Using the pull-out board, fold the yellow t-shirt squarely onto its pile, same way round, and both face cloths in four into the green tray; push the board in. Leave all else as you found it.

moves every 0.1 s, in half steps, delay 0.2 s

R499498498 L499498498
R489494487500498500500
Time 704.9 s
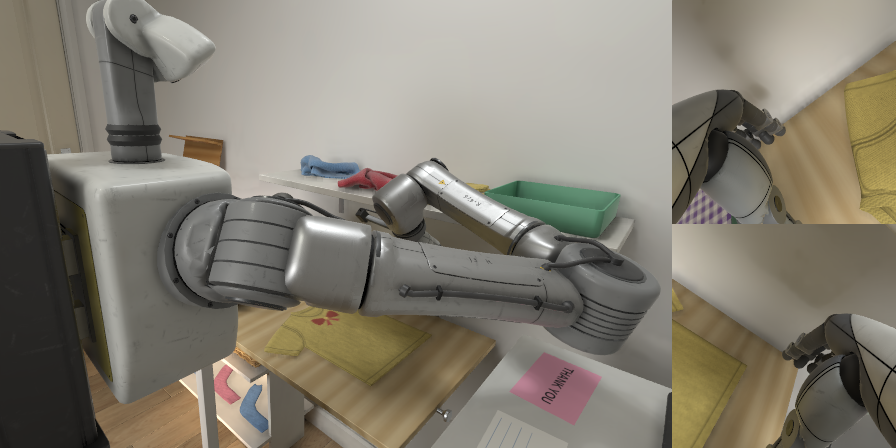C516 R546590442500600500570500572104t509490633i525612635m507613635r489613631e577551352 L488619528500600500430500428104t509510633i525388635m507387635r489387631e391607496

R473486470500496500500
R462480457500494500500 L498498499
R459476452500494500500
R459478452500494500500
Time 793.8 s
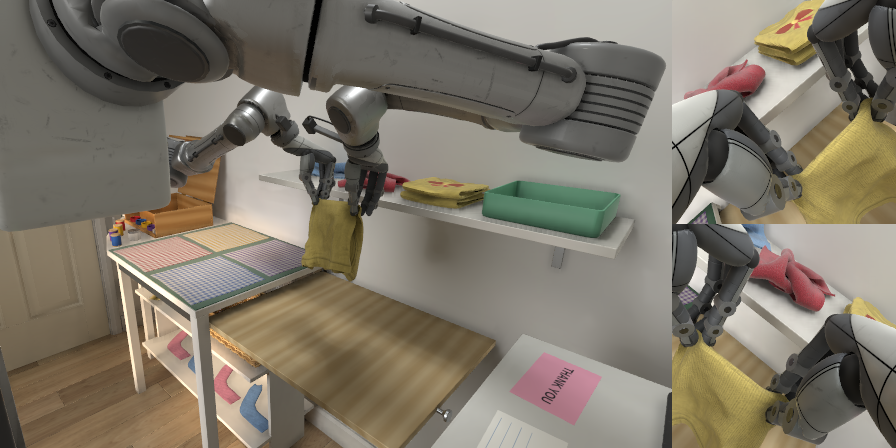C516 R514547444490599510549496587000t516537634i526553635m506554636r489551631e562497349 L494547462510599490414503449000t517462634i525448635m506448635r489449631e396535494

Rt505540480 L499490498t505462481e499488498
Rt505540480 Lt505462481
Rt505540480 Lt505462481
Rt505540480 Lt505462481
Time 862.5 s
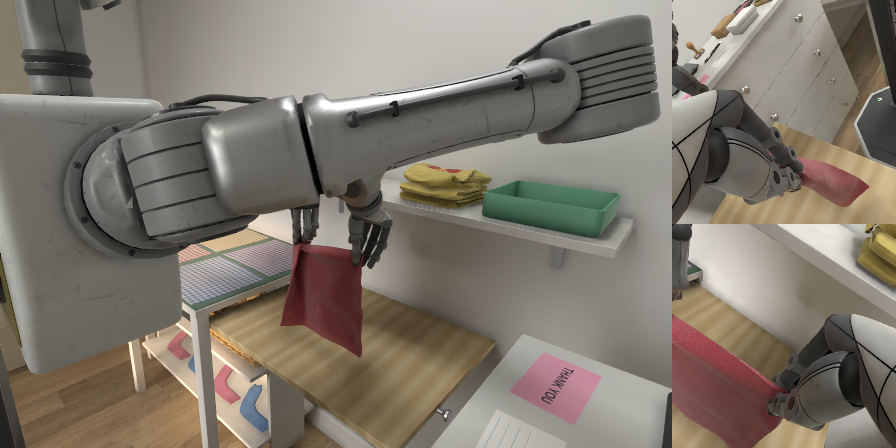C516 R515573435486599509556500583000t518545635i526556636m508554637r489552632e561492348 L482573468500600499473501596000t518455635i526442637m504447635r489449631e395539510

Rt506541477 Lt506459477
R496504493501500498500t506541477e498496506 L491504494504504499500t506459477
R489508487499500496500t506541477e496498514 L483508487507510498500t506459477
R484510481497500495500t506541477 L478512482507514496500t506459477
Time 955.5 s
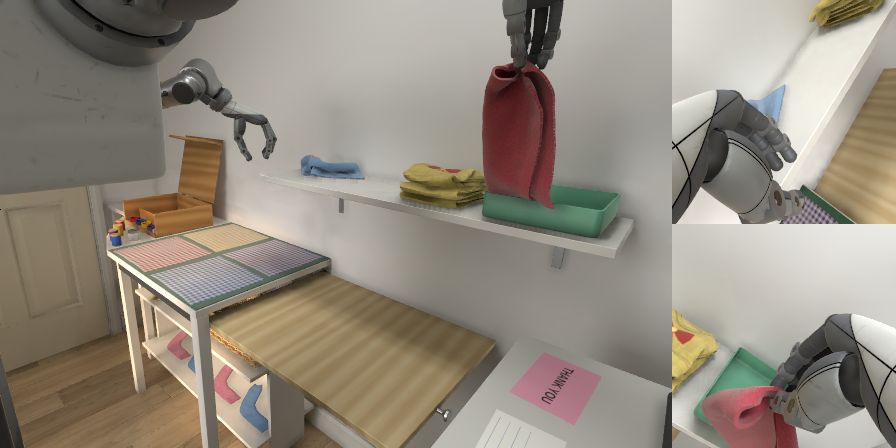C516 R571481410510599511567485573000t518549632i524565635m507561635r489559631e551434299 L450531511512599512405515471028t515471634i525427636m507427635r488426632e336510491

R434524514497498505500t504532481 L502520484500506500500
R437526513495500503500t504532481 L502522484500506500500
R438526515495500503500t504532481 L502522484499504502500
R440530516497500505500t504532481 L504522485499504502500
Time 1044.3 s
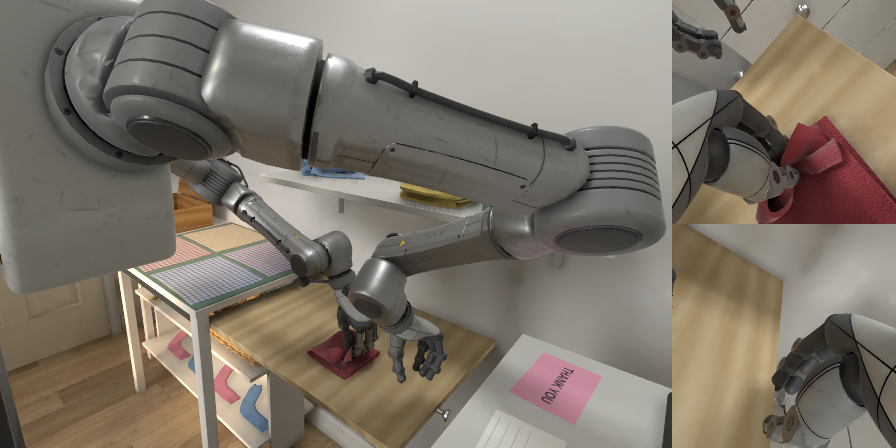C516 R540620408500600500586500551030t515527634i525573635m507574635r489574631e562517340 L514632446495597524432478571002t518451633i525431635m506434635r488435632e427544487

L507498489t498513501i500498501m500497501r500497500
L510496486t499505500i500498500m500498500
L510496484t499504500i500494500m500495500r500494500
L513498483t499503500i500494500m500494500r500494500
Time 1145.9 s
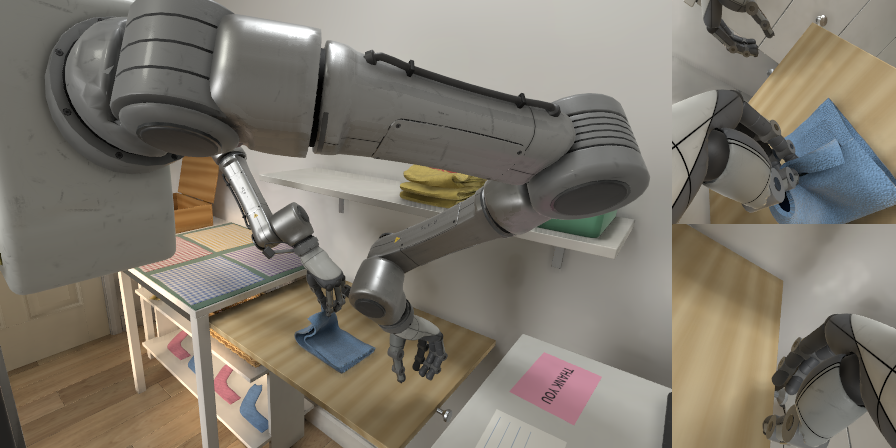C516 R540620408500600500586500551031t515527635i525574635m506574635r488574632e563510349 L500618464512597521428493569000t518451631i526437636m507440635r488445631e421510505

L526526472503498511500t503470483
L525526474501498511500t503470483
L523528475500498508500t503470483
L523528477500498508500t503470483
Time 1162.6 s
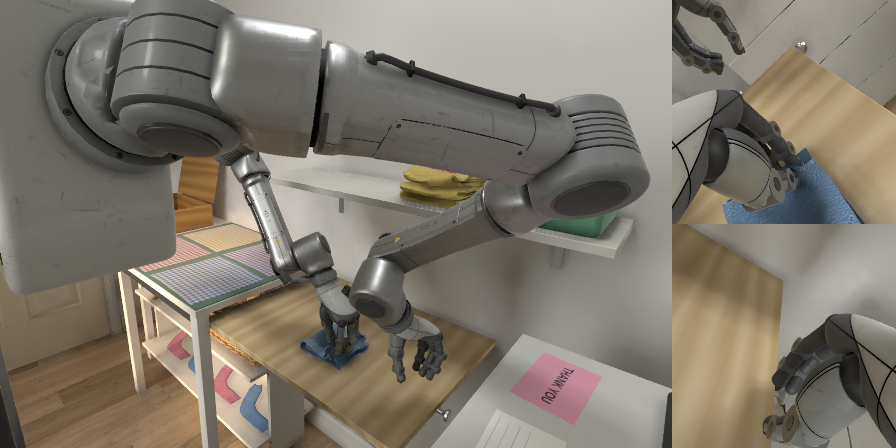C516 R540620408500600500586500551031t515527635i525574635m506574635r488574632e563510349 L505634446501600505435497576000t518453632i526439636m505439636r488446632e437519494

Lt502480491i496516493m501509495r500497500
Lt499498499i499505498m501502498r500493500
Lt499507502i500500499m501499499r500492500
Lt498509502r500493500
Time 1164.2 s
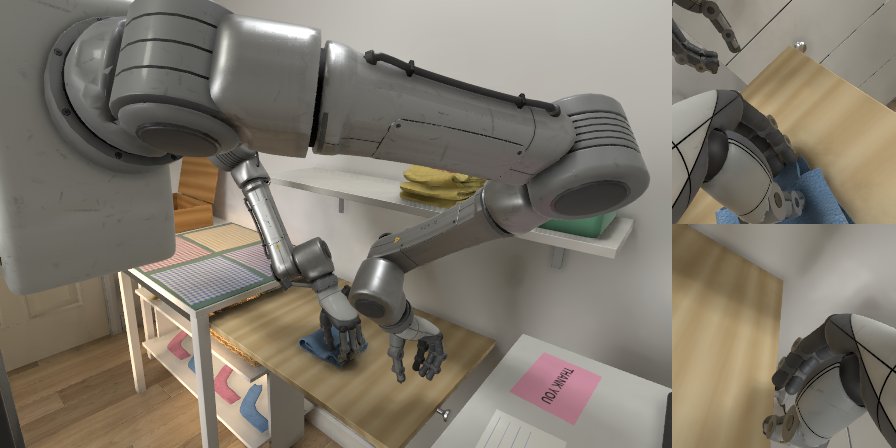C516 R540620408500600500586500551031t515527635i525574635m506574635r488574632e563510349 L506636445502600504435498576028t515473634i525429635m507429635r488429631e437523492

L502500499t499509500i500496500m500495500r500495500
L502498499i500496500m500496500r500496500
L501490498t499506501
L498480499
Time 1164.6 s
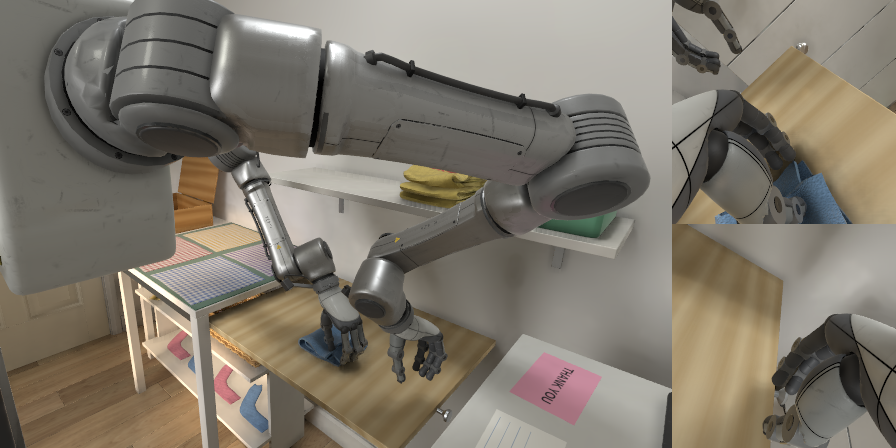C516 R540620408500600500586500551031t515527635i525574635m506574635r488574632e563510349 L507636444502600503434499576038t514479634i525425635m507424635r488424632e437523492

L498472501t500502501
L498472499t500499500
L498482499t501495500
L499492498t501494499
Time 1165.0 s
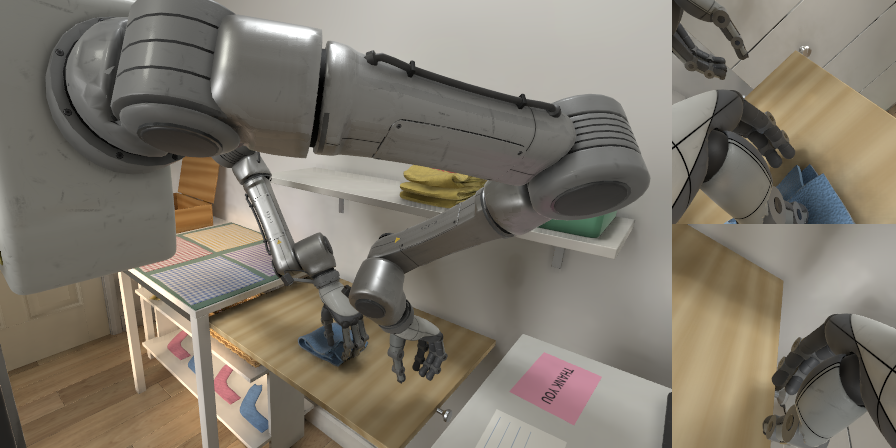C516 R540620408500600500586500551031t515527635i525574635m506574635r488574632e563510349 L507632444502600503434499575044t513483635i525422635m507422635r488422632e437520493

Lt501495500
hold
hold
hold
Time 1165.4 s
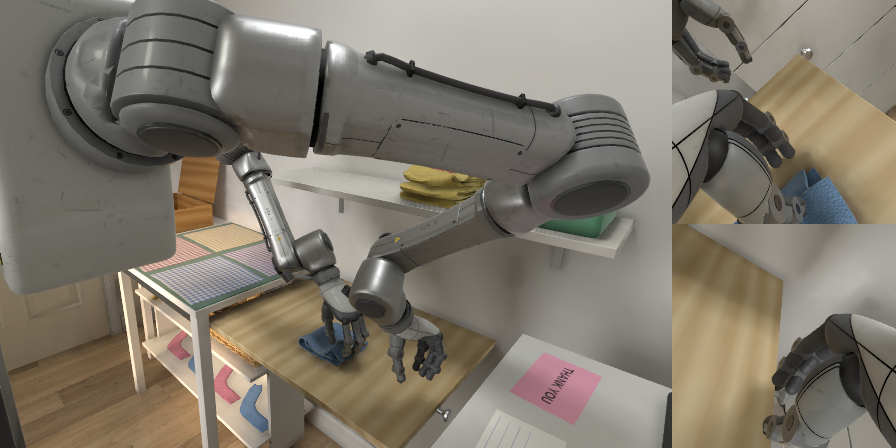C516 R540620408500600500586500551031t515527635i525574635m506574635r488574632e563510349 L507631444502600503434499575038t514477634i525422635m507422635r488422632e438518493

L488478507503498497500t500499500r500501500
L475458516504496493500t501492499i500503500m500502500r500503500
L467450523504492491500t500498500i500501500r500502500
L462456525504492491500t500497500m500501500r500502500
L455462532503494490500t501486497i499507499m500505499
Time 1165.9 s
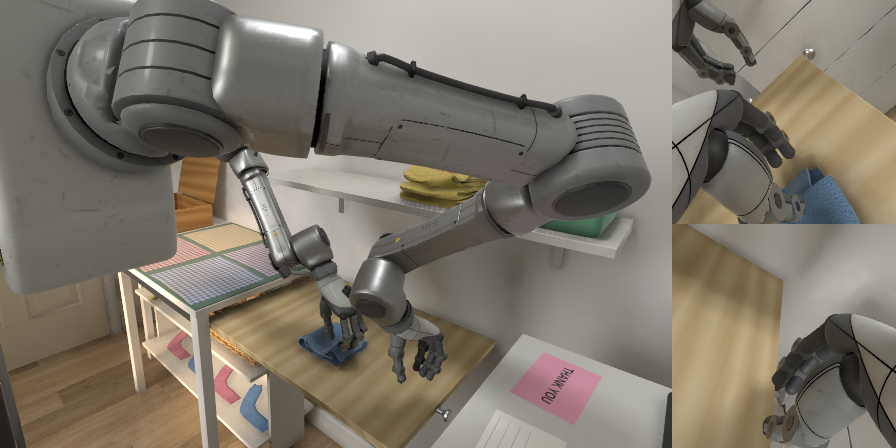C516 R540620408500600500586500551031t515527635i525574635m506574635r488574632e563510349 L505627445504600505433499574035t515474634i525423635m507423635r488423632e433517497

L447468538500494492500t500501500i500501500m500502500
L441474545496492491500i500500501
L436478547495492488500t499508501
L434480549497494489500
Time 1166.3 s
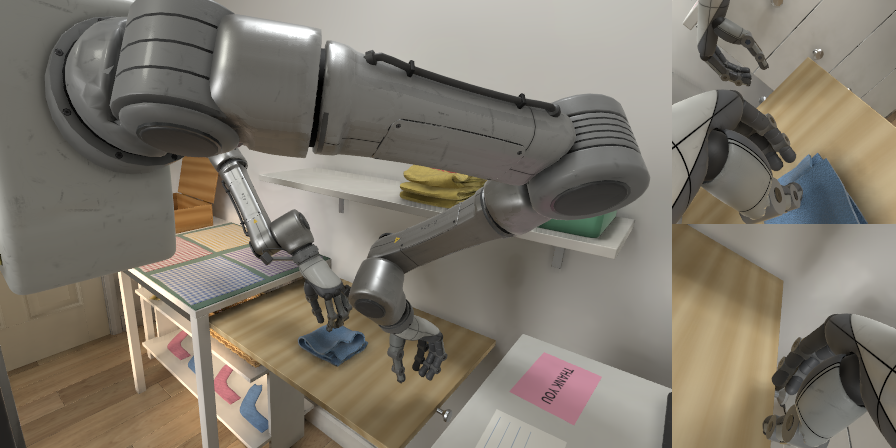C516 R540620408500600500586500551031t515527635i525574635m506574635r488574632e563510349 L497618452511599507430502571021t516465633i524428635m507427635r488425631e417515505

L434480549497494489500t500500501i500501499
L434480549495494488500t500499500
L439482546496494491500
L460488529498496493500
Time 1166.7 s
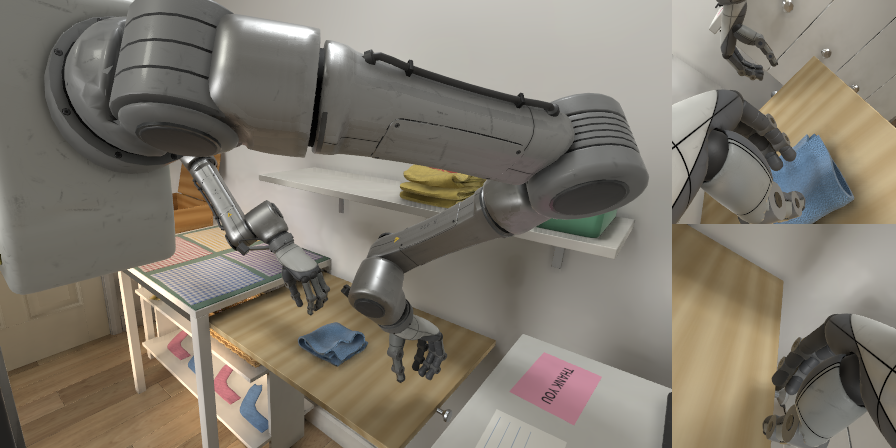C516 R540620408500600500586500551031t515527635i525574635m506574635r488574632e563510349 L484614462518598505427510567031t515473634i525426636m507426635r488425631e394517510

hold
Li500500501
hold
hold
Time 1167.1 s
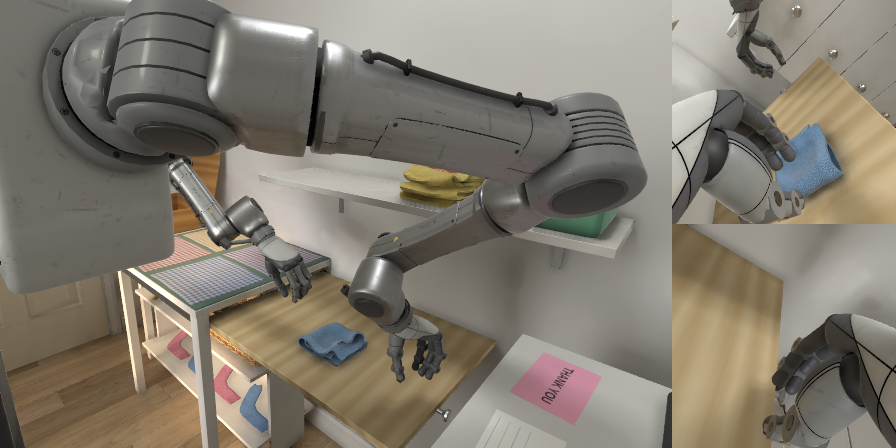C516 R540620408500600500586500551031t515527635i525574635m506574635r488574632e563510349 L476611468523597504425515565029t515472634i525426635m507426635r488425631e380517510

hold
hold
L499498498
hold
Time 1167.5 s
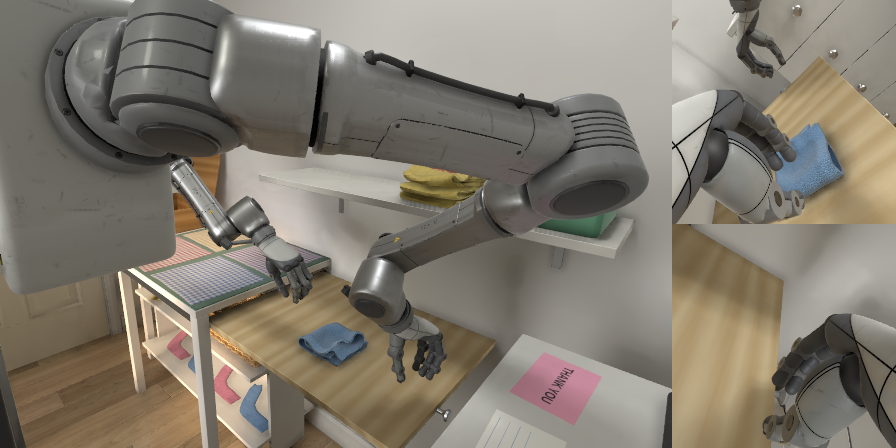C516 R540620408500600500586500551031t515527635i525574635m506574635r488574632e563510349 L476611468523597504425515565029t515472634i525426636m507426635r488425631e380517510

hold
R472498522502498499500t500501500r500499500e493508533 L485488519499488502500
R442498547503494497500t500502500i500499500m500499500 L469478541501476504500t500501500
R424498561501492496500 L457474553501472504500
R425498559501492496500m500499500r500499500 L457476553501472504500e449472499
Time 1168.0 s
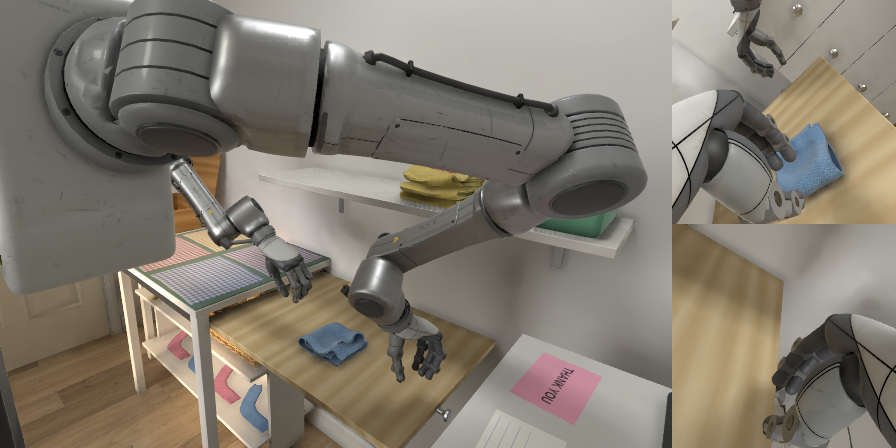C516 R539620409500600501586499551030t515527635i525574635m506574635r488574632e562511351 L476611470522597505423515562029t515472634i525426636m507426635r488425631e378517510

R427498558503490497500i500499500m500499500 L460476552501470504500e455470499
R430500556503490497500t500501500m500499500r500499500 L462474550501470504500i500499500m500499500e457470497
R432502555503492497500t500504499 L465476549501472504500e454476494
R434504555503492497500t500501500i500499500m500499500 L465476549501472504500
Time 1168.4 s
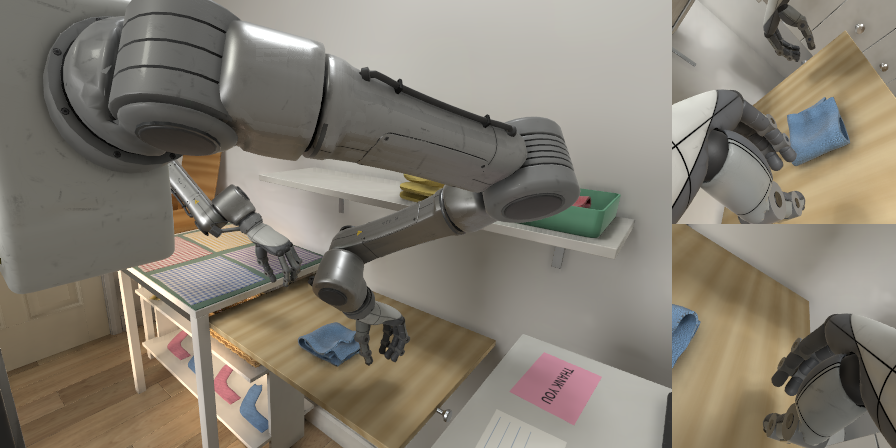C516 R524620422503600502582497557028t515529635i525572635m506572635r488573632e557517366 L467606481518598509412512545030t515473634i525426636m507426635r488425631e367511510

R439508552503490497500 L466480545499472502500
R444514548503490497500 L470482544498472499500
R449518545505490497500 L473486541499474498500
R450522541505490497500 L473486539499474498500
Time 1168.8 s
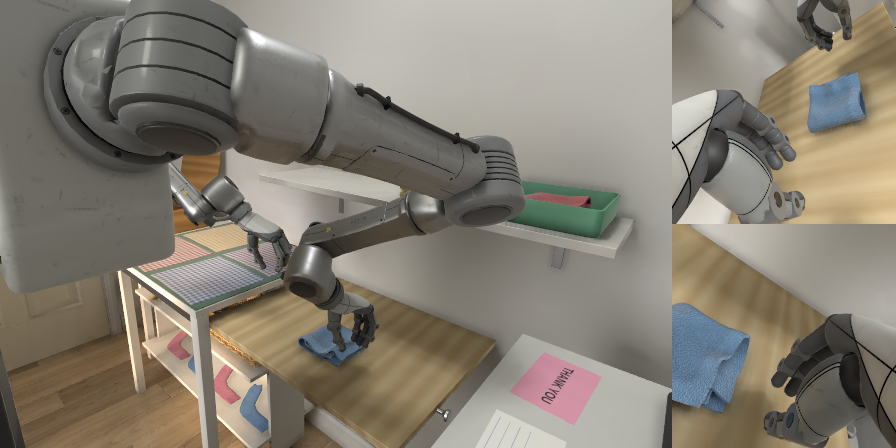C516 R510621434505600503578494562025t515530634i525571635m506571635r488572632e549523380 L459601492513598512404510526031t515473634i525425636m507425635r488425631e357507508

R456524536503492497500 L473486539497474497500
R463522532502492499500 L473486539497474497500
R473522524502494499500 L473486539499474496500
R482522514 L476486535499476496500
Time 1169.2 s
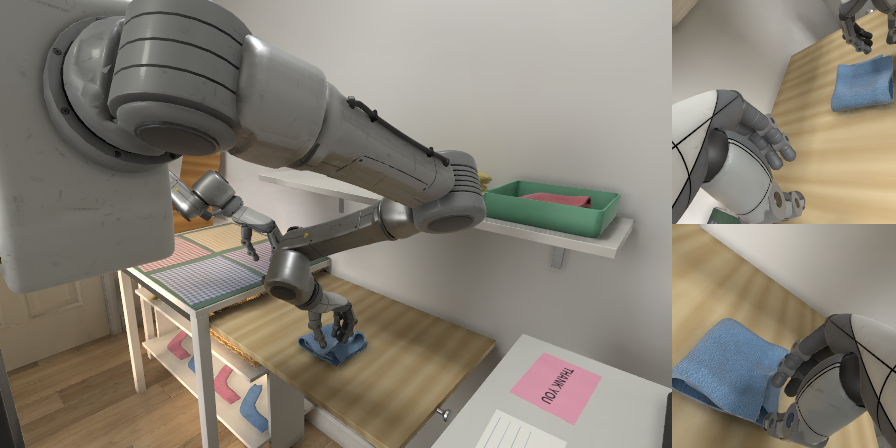C516 R500626443507600506574491567025t515530635i525571635m506571635r488572632e541529389 L454598501512598512401511507031t515473634i525425636m507425635r488425631e348507505

R488522507 L486490521499484498500
R495522503e487508511 L494496507
R498522499e485502517 L501498498
R498520499e485498517
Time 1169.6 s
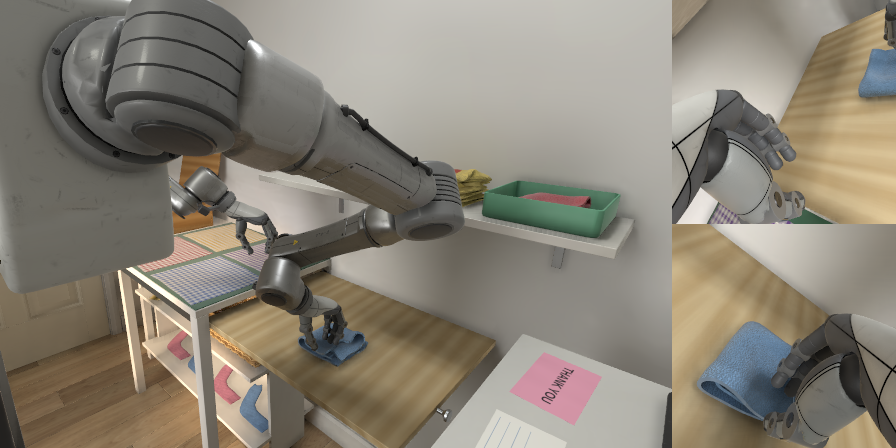C516 R496631447508599507572489568025t515530635i525571635m506571635r488572632e536533392 L449596508513598512401514491031t515473634i525425636m507425635r488425631e342507502

R498512499e491500510
Re497500503
hold
hold
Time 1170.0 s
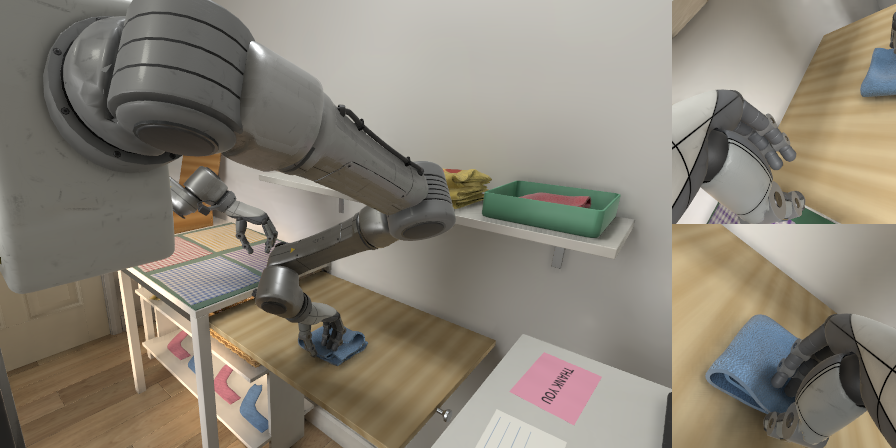C516 R495635448508599507572489568025t515530635i525571635m506571635r488572631e533533395 L449596509513598513401514490031t515473634i525425636m507425635r488425631e342507502

hold
hold
Rr501499500
L501498496
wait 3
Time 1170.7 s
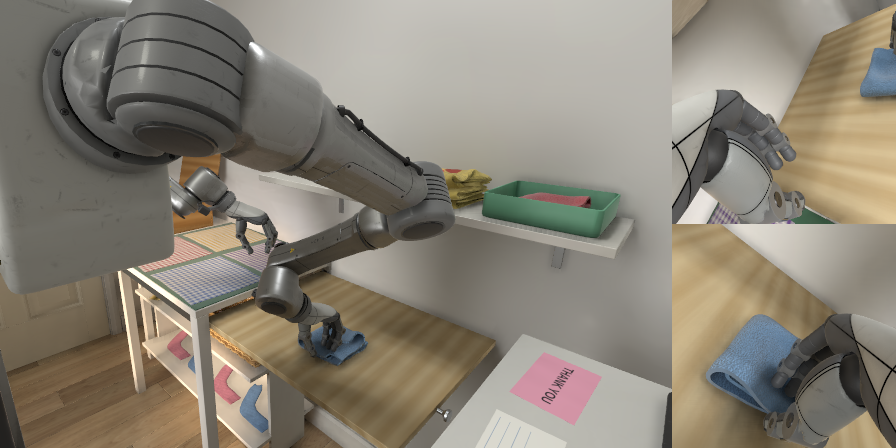C516 R495635448508599507572489568025t515530635i525571635m506571635r489571631e533533395 L449596508513598513401514491031t515473634i525425636m507425635r488425631e342507502

R499504496511500490500r500501500e479496524
R500506492519500482500i501500501e452482556
R500504494514500485500r499501500e455480553
R501500498506500493500t500503499i500499500m500499500r499498500
R502500499t501506499i499496499r500496500
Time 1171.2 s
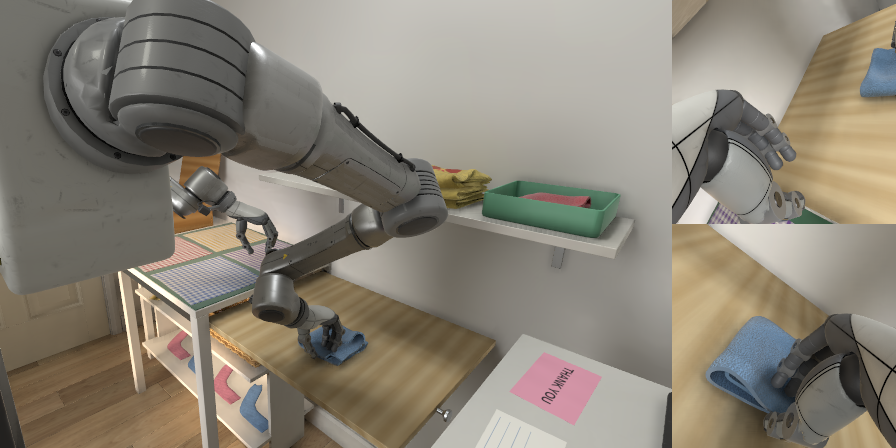C516 R495636448514598514571481568025t515530635i525571635m506571635r489571631e529532400 L449596508512598513401514491031t515473634i525425636m507425635r488425631e342507502

R506500500501500498500t501516496i499491497m500496499r500494500
R506500502503500497500t503527490i498484494m500493497e492498508
R503498503503500497500t504534483i497480492m500490496r500496500e489496512
R501498502503500497500t502526487i498484494m500491497e489496512
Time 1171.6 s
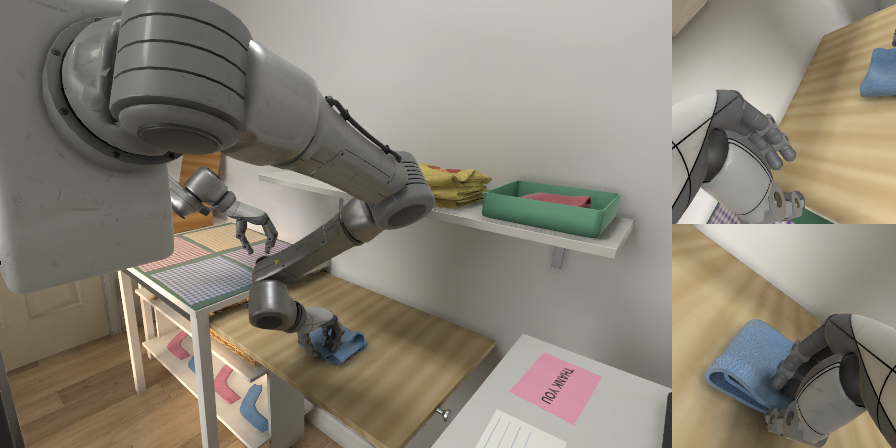C516 R496636448517597516570477567015t516537633i525567635m506569635r489568631e526531403 L449596508513598513401514491031t515473634i525425636m507425635r488425631e342507502

R502500501t502524487i498483494e492496508
R504500501502500499500t502525487i498482493m499493498r500498500e492496508
R504500501502500499500t503526486i498481492m499492497r500497500e492496508
R502500501t503527486i498480492m499491497
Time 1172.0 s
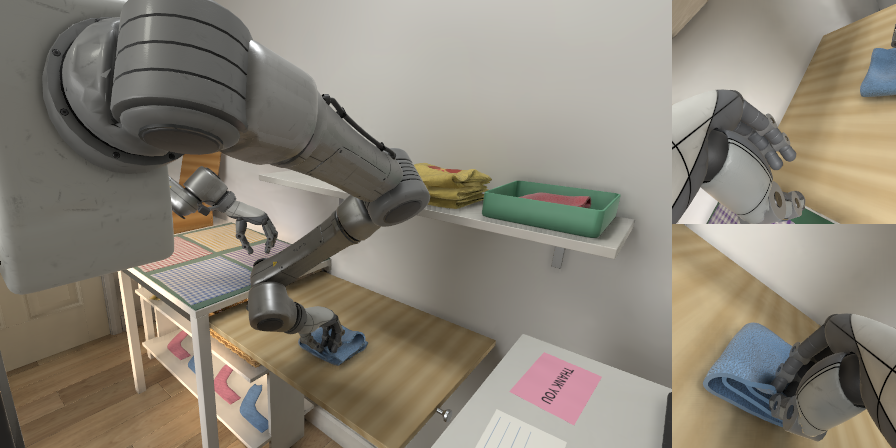C516 R497636449519596518570474567000t518547630i524562634m507564633r489563631e524530405 L449596508513598513401514491031t515473634i525425636m507425635r488425631e342507502

R500500500501500498500t503528485m500491497r500498500 L501498498
Rt503528485
Rt503529484i498479491m500491496r500498500
Rt503529484
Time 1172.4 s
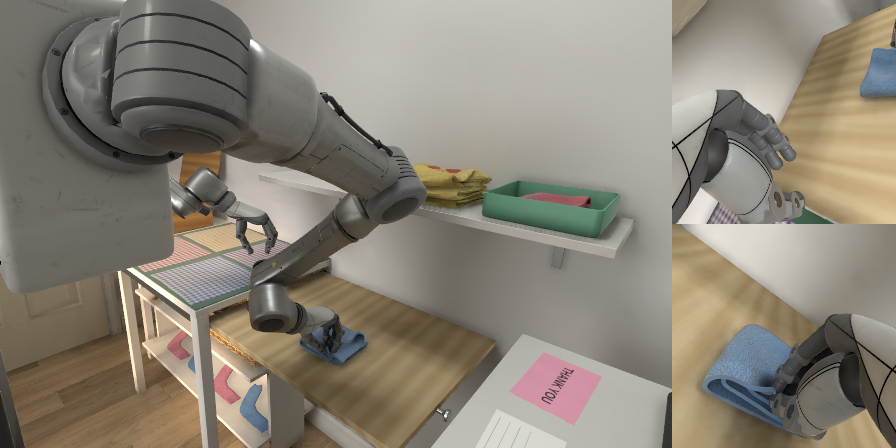C516 R497636449520596519570472566000t518547631i524562634m506562634r489560631e523529406 L449596508513598513401514491031t515473634i525425636m507425635r488425631e342507502

Rt503529484m500490496r500498500
Rt503529484i491486493m500489496r500498500
Rt503529484
Rt503529484i491484493
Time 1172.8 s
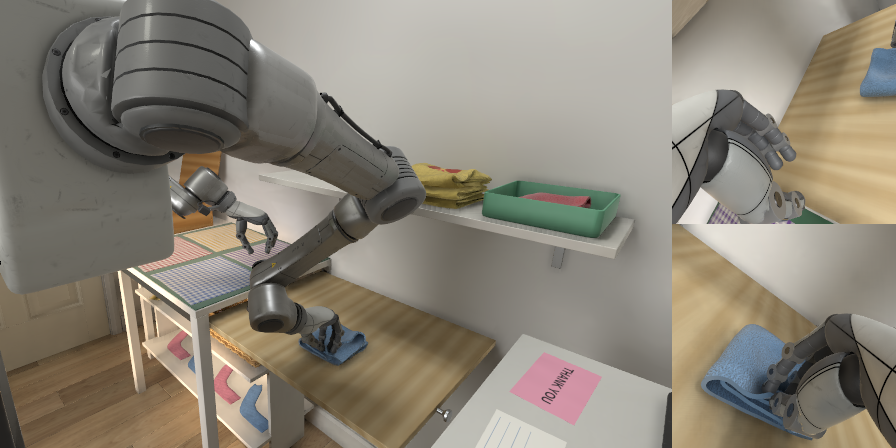C516 R497636449521596519569472566000t518548631i531556633m506563634r489558631e523529406 L449596508513598513401514491031t515473634i525425636m507425635r488425631e342507502

Rt503528484m499488495
R501496496499500504500t503528484i495480491r500499500
R503492497496500507500t503528484i498479490
R505488495492500508500t503529484i499479490
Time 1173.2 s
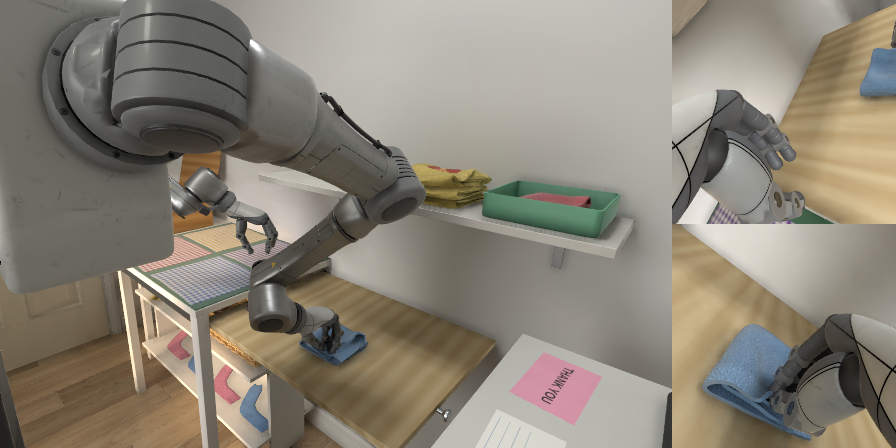C516 R497636449521596519569472566000t519550631i523560635m506562634r489557631e523529406 L449596508513598513401514491031t515473634i525425636m507425635r488425631e342507502

R506488493492500508500t503529484
R508490494494500507500t503529484
R508492494494500507500t503529483i498478489m500489495
R511492490495500505500t503529483r500499500
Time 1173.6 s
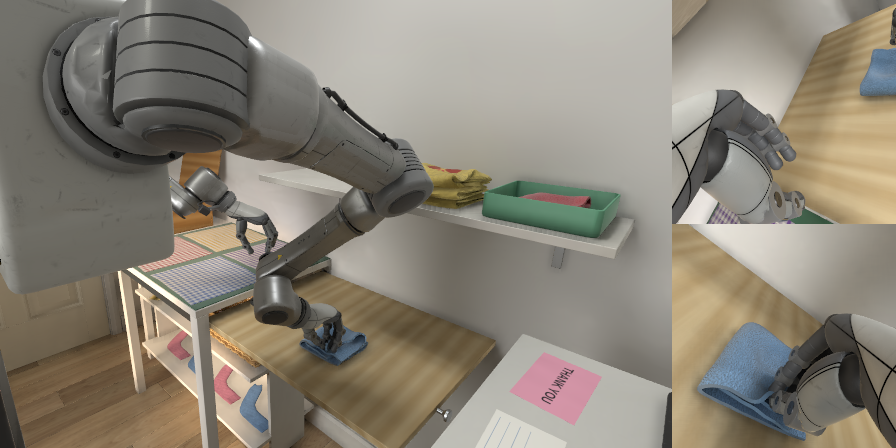C516 R498634449516598515571478567000t519549631i523560635m506561634r489556631e526526406 L449596508513598513401514491031t515473634i525425636m507425635r488425631e342507502

R511496490495500505500t503529483
R511498488497500505500t503529483
R511498488497500505500t503529483
R511496488497500505500t503529483
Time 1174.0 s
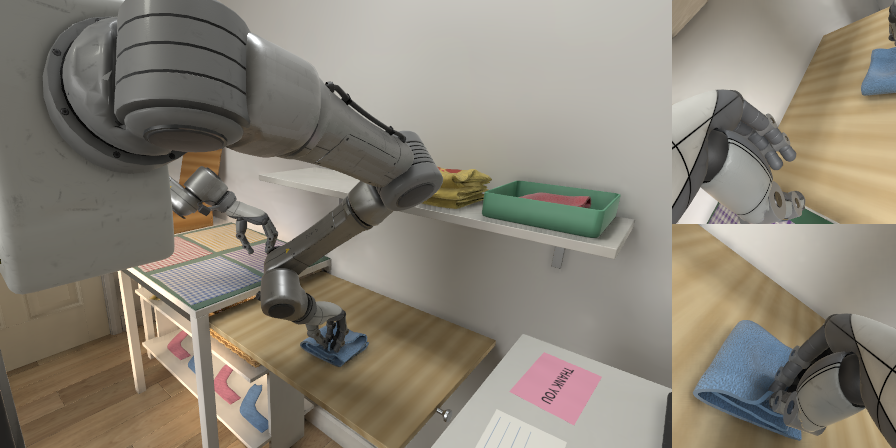C516 R500633447512599511571484568000t519549631i523560635m505561634r489555631e529523405 L449596508513598513401514491031t515473634i525425636m507425635r488425631e342507502

R511498490495500505500t503529483
R508498492t503529483
Rt503529483
R501498496t503529483
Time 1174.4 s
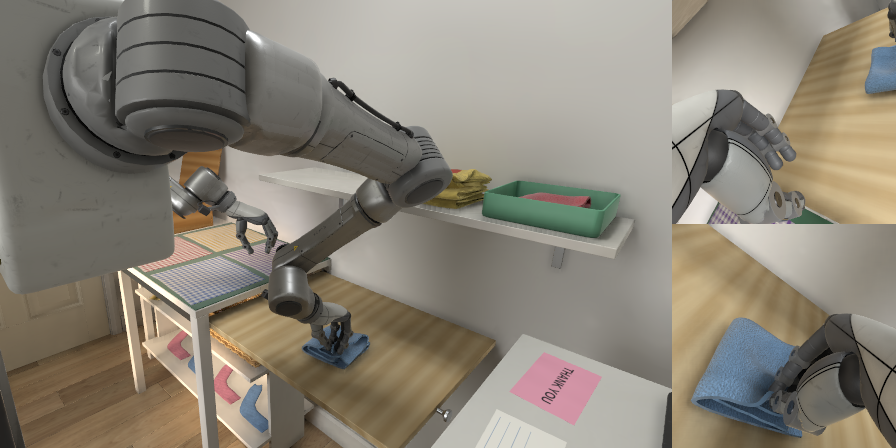C516 R502633445508599508572488569000t519549631i523560635m505561634r489555631e532521403 L449596508513598513401514491031t515473634i525425636m507425635r488425631e342507502

Rt503529483
Rt503529483
Rt503529483
Rt503529483
R501498496t503529483
Rt503529483
Rt503529483
Rt503529483
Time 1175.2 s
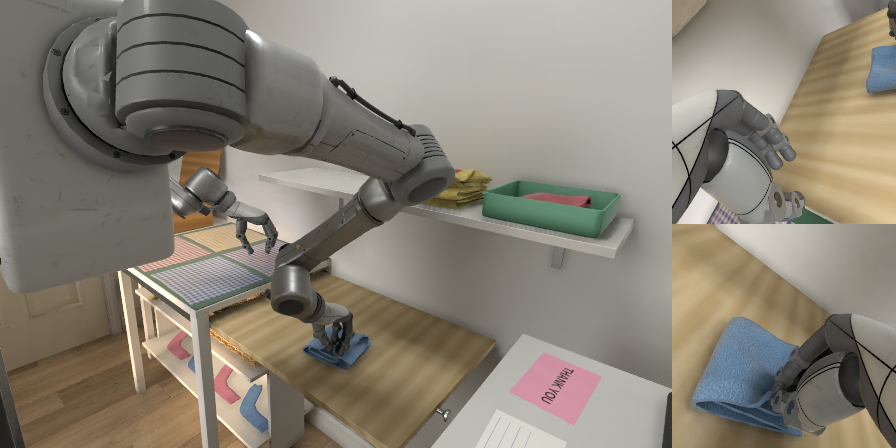C516 R502633445508599507572489569000t519549631i523560635m505561634r489555631e533520402 L449596508513598513401514491031t515473634i525425636m507425635r488425631e342507502

Rt503529483
R501500498t503529484i498478490m500489496
R501504498t502520490i499484493m501492497r500503500
R499508498t499503499i500494498m501497500r500505500
R497506495t498488503i501505500m501504501r500509500
R494502492t498489503i500501500m500501501r500505500
R491498487t497486503i500503500m501505501r500505500
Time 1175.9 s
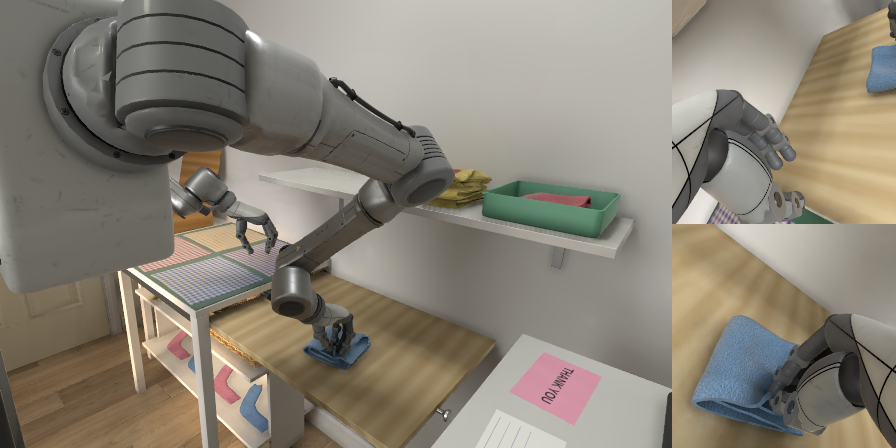C516 R502634445508599507572489569000t518549632i525561636m506561635r489558631e532521402 L449596508513598513401514491031t515473634i525425636m507425635r488425631e342507502

R490496483t498489501i499506500m501508501r500506500
R487496478i499509499m500511500r500508500
R486496476i499507499m500509500
R485494478m500507500
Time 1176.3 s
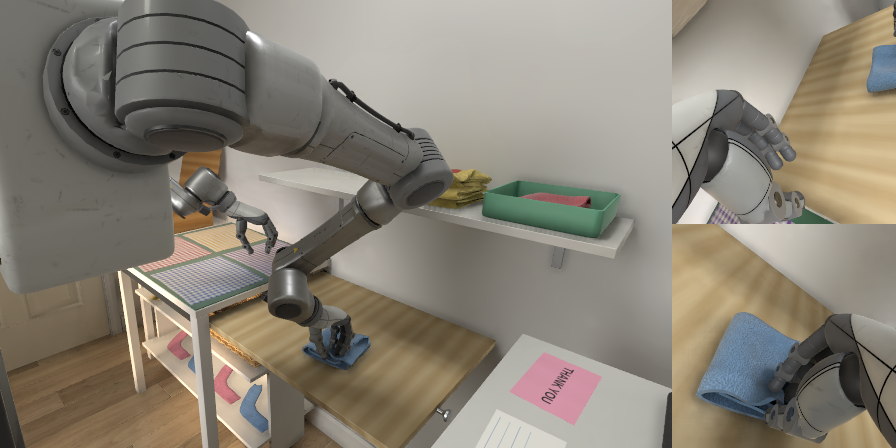C516 R501634443508599507572489569017t516534635i525567636m507566635r489566631e532522402 L449596508513598513401514491031t515473634i525425636m507425635r488425631e342507502

R487486480i499501499
R493470488497504503500r500501500
R497456495495508505500i499498499
R500466500m500500501
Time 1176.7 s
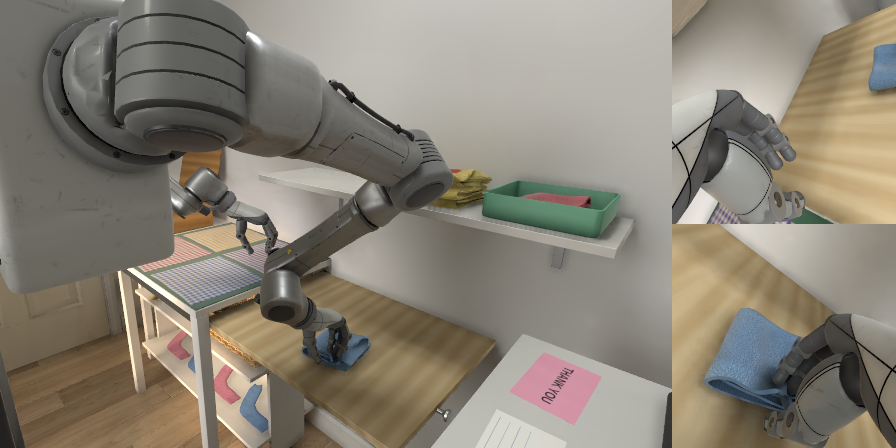C516 R498632439508599508572489569029t515530635i525575635m506575635r489572631e532522402 L449596508513598513401514491031t515473634i525425636m507425635r488425631e342507502

Ri500497500
R501498498499500502500i500496500m500499500
Rm501499500
Ri500497500
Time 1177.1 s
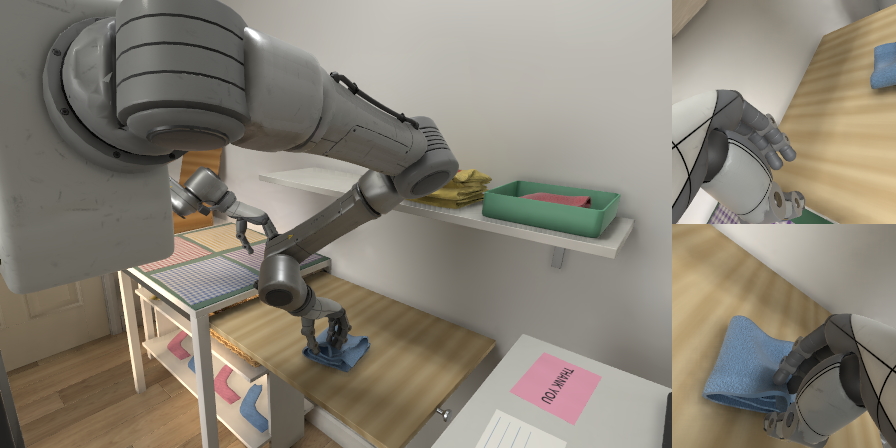C516 R497627438506600505574492566029t515530635i524575635m506574635r489572631e534517402 L449596508513598513401514491031t515473634i525425636m507425635r488425631e342507502

Ri500497500
Rt500499499i500498500
R502494501502508499500i500499500r500501500
R503488505502520499500t500499500
R502484507502528499500t500498500i500502500m500502500r500502500
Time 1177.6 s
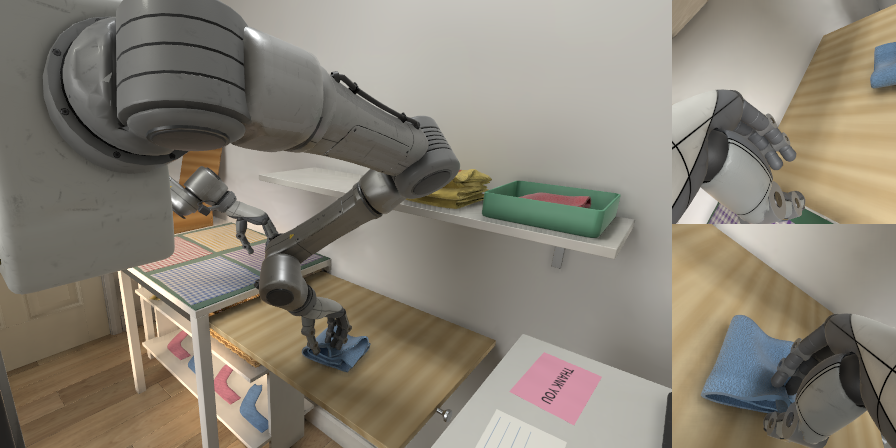C516 R497627438505600505575493566026t515530634i525571635m507573635r489572631e534517402 L449596508513598513401514491031t515473634i525425636m507425635r488425631e342507502

R502482509502532499500t500499500i500501500r500501500
R500482508505532497500t500498500i500504500m499503500r500502500
R502484509505532497500t500499500i499502500m499501500r500501500
R502486509502530499500t500497500i499505500m500503500r500502500
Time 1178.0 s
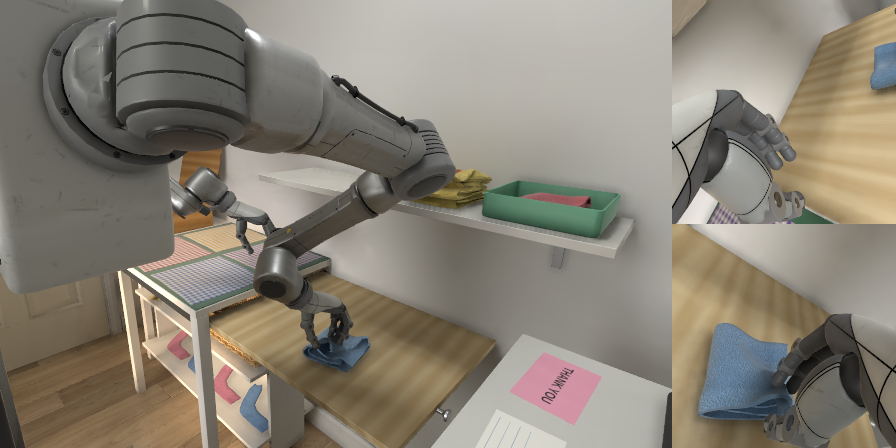C516 R498624440507600505585491552030t515528634i525573635m507575635r489574631e533519403 L449596508513598513401514491031t515473634i525425636m507425635r488425631e342507502

R501486511502530499500t500499500i500503500m500501500r500501500
R499490512503530497500t500498500i500504500m500502500r500502500
R498494514503530497500i500503501
R498498516502530499500t500498500i500501501r500502500
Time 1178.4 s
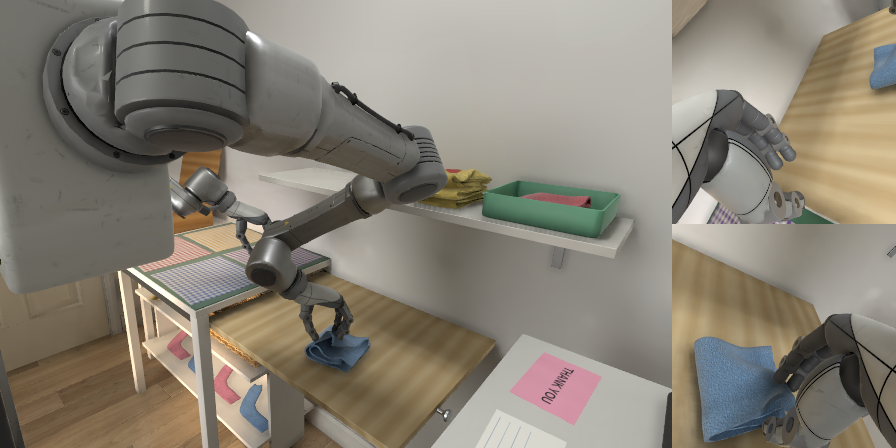C516 R499621443510599506594489532035t515526634i524577635m506578635r489576631e531521404 L449596508513598513401514491031t515473634i525425636m507425635r488425631e342507502

R500502516501530498500i500499500
R497504518501528496500m500499500
R497502518501528496500t500499500
R495502517503528497500m501500500
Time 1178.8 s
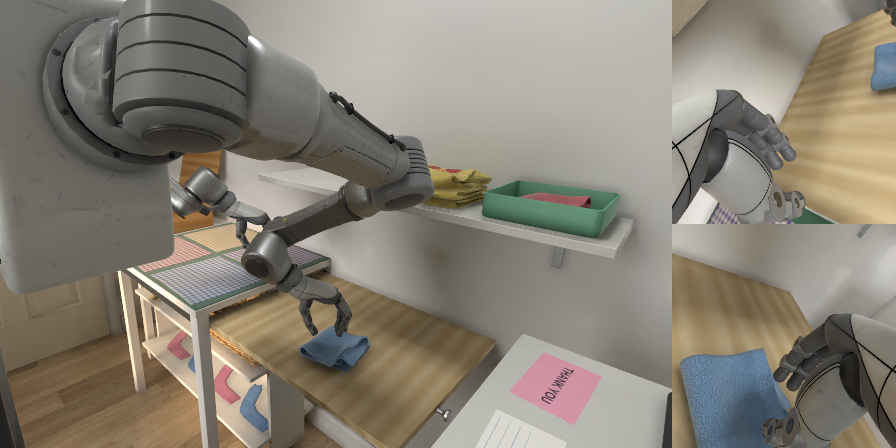C516 R498621446513599504599487510038t514524634i525579636m506579635r489578631e526525406 L449596508513598513401514491031t515473634i525425636m507425635r488425631e342507502

R497502518503530497500
R497504518501528496500t500499500i500501500m500501500r500501500
R498504516501528498500e471526507
R498504516502528499500t500499500m500501500r500501500e468520510
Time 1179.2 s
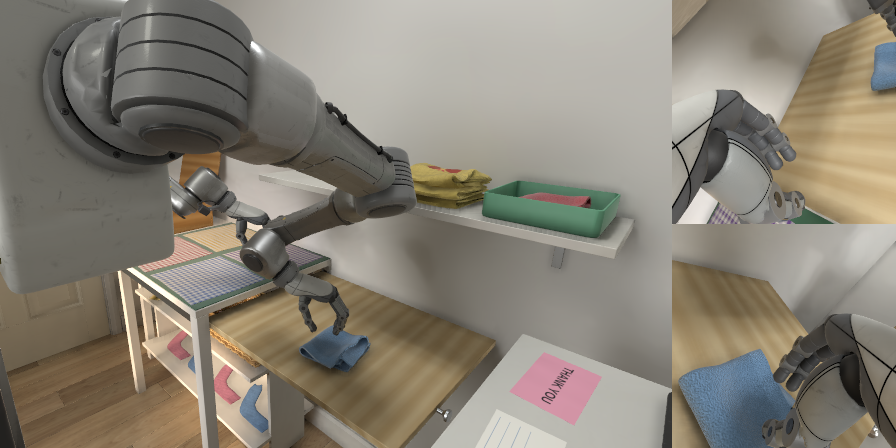C516 R498621450516599502598484489038t514524634i524578635m507578635r489578631e520529408 L449596508513598513401514491031t515473634i525425636m507425635r488425631e342507502

R497502518503528497500e464506518
R497502518503528497500t500499500i500501500m500501500r500501500e459502522
R497502518503528497500
R497502518503530497500t500499500r500501500
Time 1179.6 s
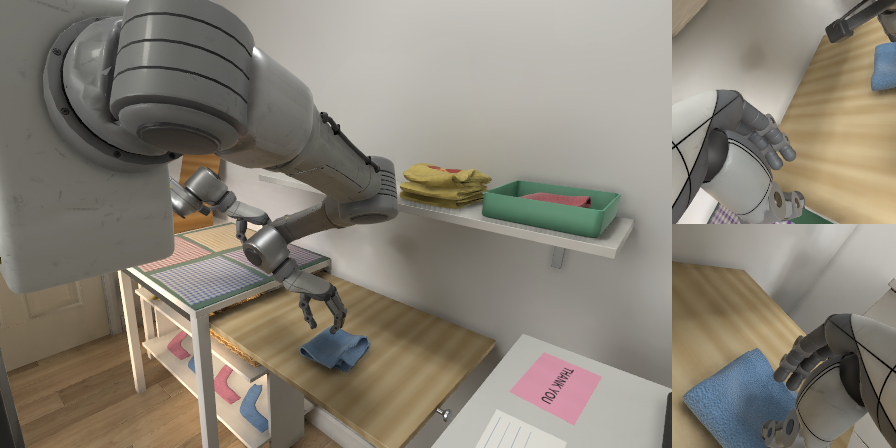C516 R498623454518598499594483469040t514523634i524579635m507579635r488580631e514533411 L449596508513598513401514491031t515473634i525425636m507425635r488425631e342507502

R497504518502528499500t500499500e462528505
R499502512501520498500e469526500
R501500504501510498500e482518499
R501498498
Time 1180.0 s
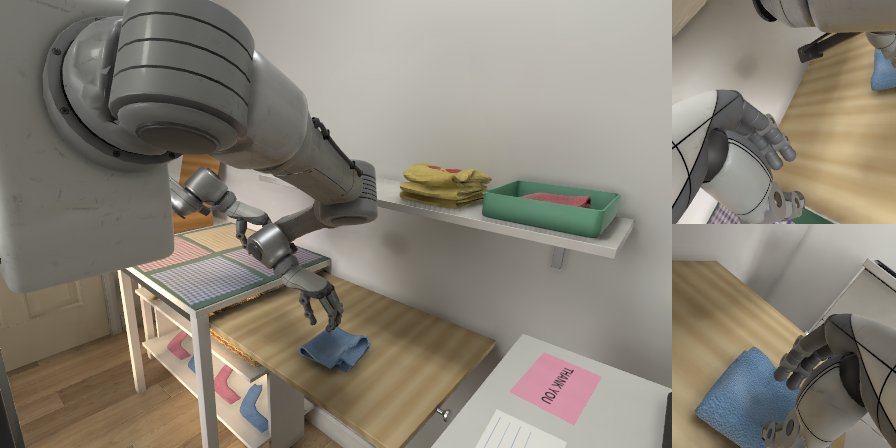C516 R497623459519598496585481450042t514522634i525580635m507580635r488581631e506536413 L449596508513598513401514491031t515473634i525425636m507425635r488425631e342507502

hold
hold
R499506498500502500500t500499500i500501500m500501500r500501500
R496520499500508500500r501500500
